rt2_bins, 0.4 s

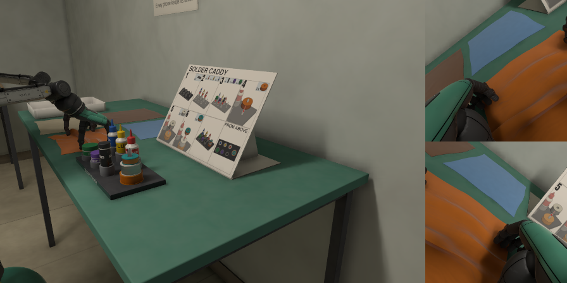R 425 -140 15, 4 9 -100, 100 -9 3, 78, tips 14 -5 124, 21 88 126, 4 88 125, -12 87 122, -28 88 110. L 446 52 15, 1 -9 -100, -99 16 -2, 75, tips 15 -1 124, 21 -90 126, 4 -92 125, -13 -90 122, -27 -90 109. Base. Camera 11 -1115 334, 67 68 -30, 71 -70 0

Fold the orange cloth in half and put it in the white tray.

0 128 128 128 128 128 128 158 128 138 126 128 121 127 128 122 127 128 124 128 128 124 128 128 128 128 128 128 128 100 128 110 129 128 133 129 128 131 128 128 131 128 128 131 129 128 128 128
